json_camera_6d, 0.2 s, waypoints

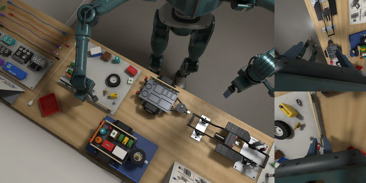R -259 21 1307, 1 31 95, -51 82 -26, 20. L 396 -13 955, 1 32 95, -89 43 -14, 110. Base. Camera 2172, 0 -32 -95
{"right": {"position": [-0.259, 0.021, 1.307], "rotation": [0.861, 0.483, -0.162, -0.509, 0.820, -0.262], "gripper": 0.020}, "left": {"position": [0.396, -0.013, 0.955], "rotation": [0.456, 0.841, -0.291, -0.890, 0.434, -0.142], "gripper": 0.110}, "base": [0.000, 0.000, 0.000]}

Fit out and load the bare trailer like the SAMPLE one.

{"right": {"position": [-0.258, 0.022, 1.308], "rotation": [0.861, 0.483, -0.160, -0.509, 0.818, -0.268], "gripper": 0.020}, "left": {"position": [0.397, -0.013, 0.956], "rotation": [0.456, 0.841, -0.290, -0.890, 0.434, -0.142], "gripper": 0.110}, "base": [0.000, 0.000, 0.000]}
